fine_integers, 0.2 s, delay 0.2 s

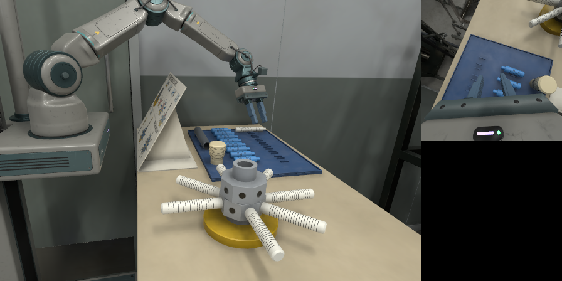R 685 31 142, 19 -49 -85, -92 -39 2, 38. Base. Camera 274 -850 391, 25 91 -33, 97 -25 4
68538,3121,14186,22978,-15179,6364,3750,0,0,0

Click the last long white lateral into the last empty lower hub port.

73189,13888,12759,26363,-10454,7374,3750,-1,0,-3
